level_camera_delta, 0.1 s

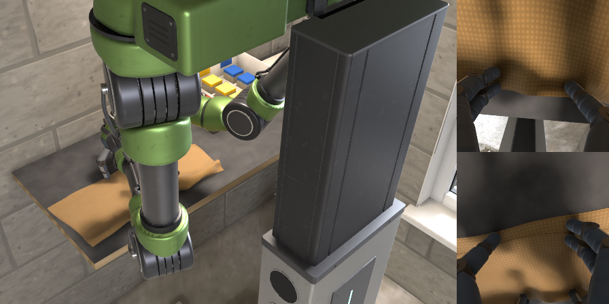R -281 1008 1176, 5 100 -4, 81 -1 59, 84, tips 0 -51 145, 12 50 146, -12 50 146. L -174 1008 1060, -1 100 0, 73 1 69, 84, tips 0 51 146, 12 -50 146, -12 -50 146. Base. Camera 1025, 1 63 78, 100 -1 0

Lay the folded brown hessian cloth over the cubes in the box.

R501504500499500500489t500508500i500492500m500492500 L500503500500500500484t500495500i500505500m500504500 B500500500
